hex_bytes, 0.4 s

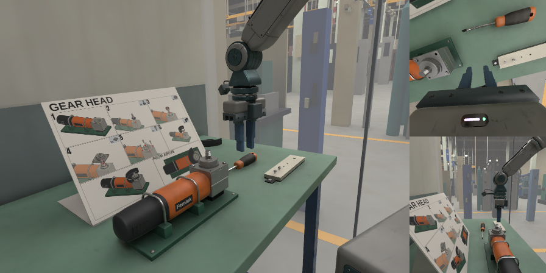R 97 196 632, 0 100 -1, 80 0 61, 26. Base. Camera 313, -1 25 97, 100 6 0

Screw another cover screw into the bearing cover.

737B939D77ED7F79EDBB8800800800
